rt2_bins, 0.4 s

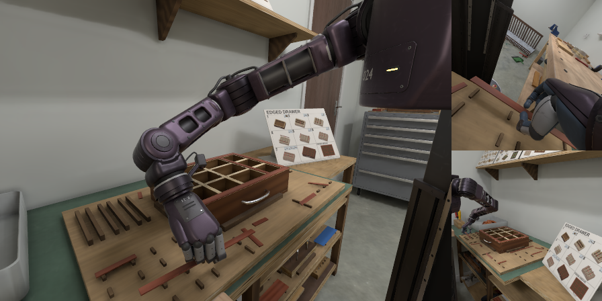R 372 70 63, -12 -12 -99, -72 70 0, 4, tips 14 25 91, 16 45 92, 5 38 53, -8 35 47, -18 35 43. Base. Camera 311 354 322, 12 -96 -25, -99 -13 0

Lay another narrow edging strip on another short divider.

0 133 116 154 128 128 107 253 128 128 128 128 128 128 128 128 128 128 128 128 128 128 128 128 128 128
